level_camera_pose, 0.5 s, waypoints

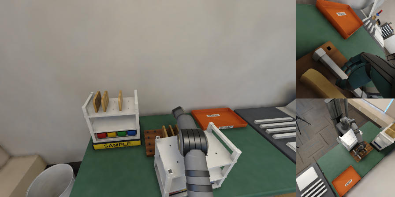R 254 641 587, -14 99 -2, 98 14 12, 25, tips 13 20 105, 18 58 105, 3 58 105. Base. Camera 1439, 0 52 86, 100 0 0
R563660397486599498598514512025t500500500i500500500m500500500 B500500500

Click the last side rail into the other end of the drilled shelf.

R563660397486599498598514512011t500509500i500494500m500492500
